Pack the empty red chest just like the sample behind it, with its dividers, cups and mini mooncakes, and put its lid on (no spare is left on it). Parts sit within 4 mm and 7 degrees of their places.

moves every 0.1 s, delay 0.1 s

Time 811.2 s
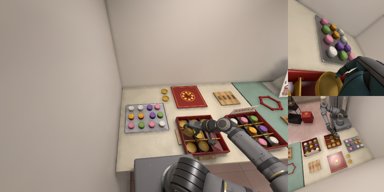C547 R568660329497600503425496566034t513508605i512573605m505538555e593591238 E495548

hold
hold
R500500501t500505500i501495500
R500505501t500503500i501497500m500500501
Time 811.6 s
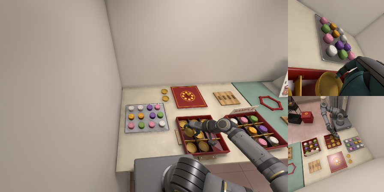C547 R568660329497600503425496566034t513508604i512573605m505537556e593591238 E495548

R500514501t500502500m500500502
R500523501i500498500m500500503
R500528501i500498500
R500528501t500502500i500499500m500500502
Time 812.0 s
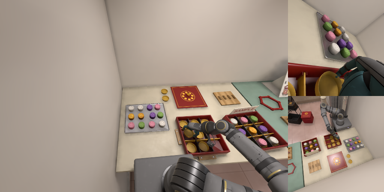C547 R568665329497600503425496566035t513508604i513573605m505537558e594592239 E495548

R500525501
R500518501499500500500m500500501
R500510501i500497500
Rt501503500
